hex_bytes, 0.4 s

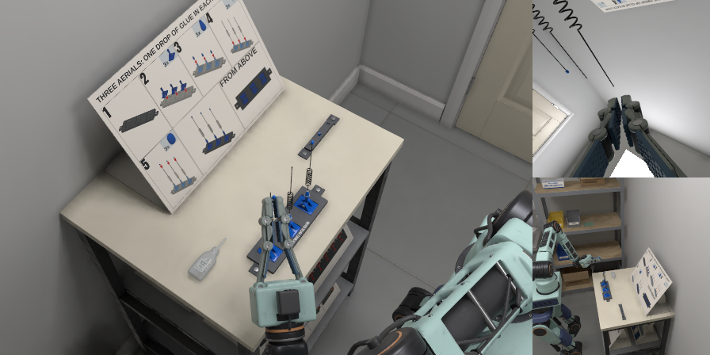R 9 849 501, -9 -48 87, -97 -15 -18, 5. Base. Camera 1084, 0 83 55, 100 0 0

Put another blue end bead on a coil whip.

8F37CB7EC6DD7E7702FF6800800800
